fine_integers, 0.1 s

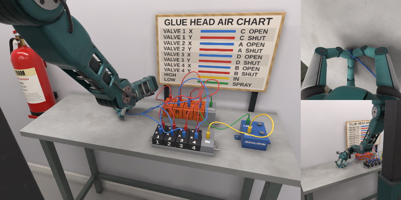R 526 151 3, 1 46 -89, 0 -89 -46, 8, tips 0 -9 131, 12 7 136, -12 7 136. Base. Camera -189 -326 534, 80 35 -48, 37 -93 -5
52649,15074,330,-26668,-27,-77,808,0,-906,13134,1218,703,13595,-1203,695,13571,0,0,0

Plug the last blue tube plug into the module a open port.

52644,14974,-76,-26670,-43,-66,0,0,-758,13172,380,218,12985,-339,215,12864,0,0,-2
